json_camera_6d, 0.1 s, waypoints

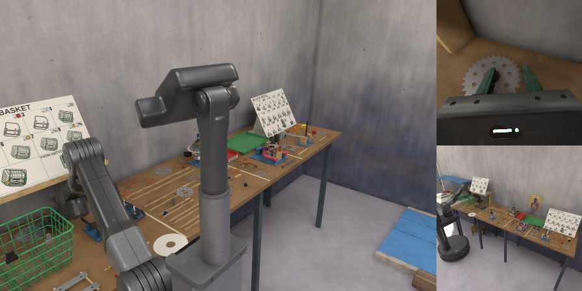R -742 328 1329, -87 36 34, 20 -37 91, 50. Base. Camera 812, -1 -93 -38
{"arm": {"position": [-0.742, 0.328, 1.329], "rotation": [-0.452, -0.856, -0.252, 0.199, -0.373, 0.906], "gripper": 0.050}, "base": [0.000, 0.000, 0.000]}

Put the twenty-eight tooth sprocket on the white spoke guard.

{"arm": {"position": [-0.741, 0.328, 1.330], "rotation": [-0.455, -0.854, -0.253, 0.199, -0.374, 0.906], "gripper": 0.032}, "base": [0.000, 0.000, 0.000]}
